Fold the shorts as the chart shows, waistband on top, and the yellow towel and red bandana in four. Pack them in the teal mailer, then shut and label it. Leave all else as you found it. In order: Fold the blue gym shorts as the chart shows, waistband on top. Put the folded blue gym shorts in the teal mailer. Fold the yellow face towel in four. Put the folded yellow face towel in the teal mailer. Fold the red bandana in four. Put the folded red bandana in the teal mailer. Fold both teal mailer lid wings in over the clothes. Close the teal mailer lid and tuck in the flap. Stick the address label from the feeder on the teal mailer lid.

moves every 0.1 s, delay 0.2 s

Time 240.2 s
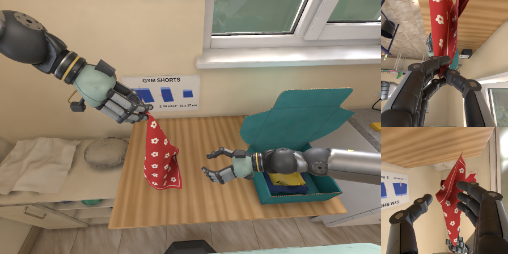C548 R516626321411542519480500402045t500468645i523531647m500531646r477531647e637557273 L467565327566575504493501600000t500502644i523501644m500488650r477503644e363521269

hold
hold
hold
hold
hold
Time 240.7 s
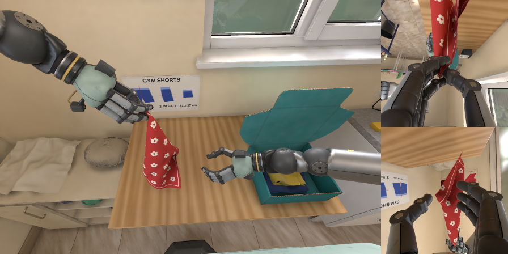C548 R516626321411542519480500402045t500468645i523531647m500531646r477531647e637557273 L467565327566575504493501600000t500502644i523501644m500488650r477503644e363521269

hold
hold
hold
hold
hold
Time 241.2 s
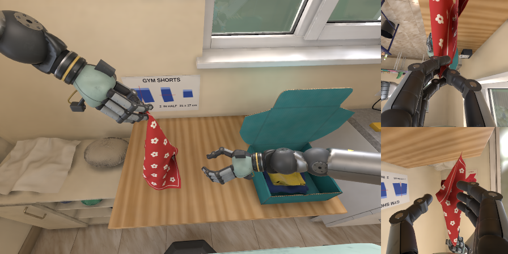C548 R516626321411542519480500402045t500468645i523531647m500531646r477531647e637557273 L467565327566575504493501600000t500502644i523501644m500488650r477503644e363521269

hold
hold
hold
R500496498493502501500r500499500 L499500500511513501500
R501492498485505502500t500502500i500498500m500498500r500498500 L497500501522526503500
